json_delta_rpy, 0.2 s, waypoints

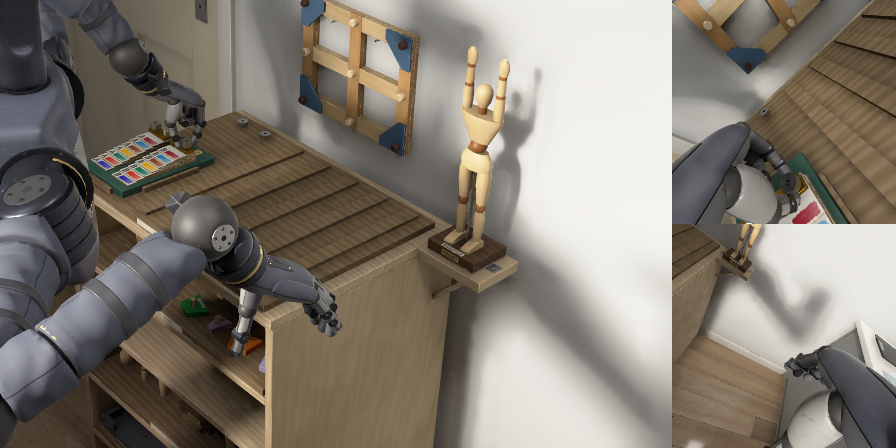R 341 -360 257, 0 0 -100, 94 34 0, 96, tips 15 -12 123, 21 106 124, 4 106 125, -13 107 122, -28 104 102. L 324 517 77, 0 0 -100, -93 -37 0, 8, tips 14 -30 125, 16 -61 125, 7 -43 68, -10 -40 60, -21 -40 55. Base. Camera 126 -1454 1109, 21 82 -53, 97 -23 4

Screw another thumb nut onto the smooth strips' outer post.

{"right": {"position": {"x": 0.0, "y": -0.4, "z": -0.4}, "rotation": {"roll": -0.3, "pitch": 0.1, "yaw": -0.1}}, "left": {"rotation": {"roll": 0.0, "pitch": 0.0, "yaw": -28.0}, "grip": 0.00, "thumb": {"thumb_x": 3.0, "thumb_y": -21.8, "thumb_z": -7.4}, "index": {"index_x": 2.8, "index_y": 16.7, "index_z": -6.0}, "middle": {"middle_x": 0.0, "middle_y": 0.0, "middle_z": -2.1}, "ring": {"ring_x": 0.0, "ring_y": -1.0, "ring_z": -3.0}, "little": {"little_x": 0.2, "little_y": -0.3, "little_z": -1.5}}, "base": {"forward": 0.9, "left": 0.0, "turn_left": 0.0}}
